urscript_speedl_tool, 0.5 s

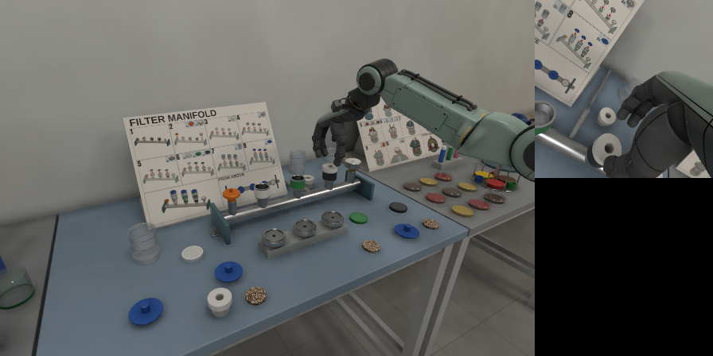R 177 327 828, 0 100 0, -42 0 91, 56, tips 20 19 148, 30 94 150, 8 94 149, -13 50 76. Camera 473, 0 43 90, 100 0 0

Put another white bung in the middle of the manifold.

speedl(in_tool([-0.009, 0.141, 0.008, 0.01, 0.00, -0.09]), a=5)
rq_move(132)
set_thumb([0.000, 0.000, 0.000])
set_index([0.000, 0.000, 0.000])
set_middle([0.000, 0.000, 0.000])
set_ring([0.000, -0.001, 0.002])
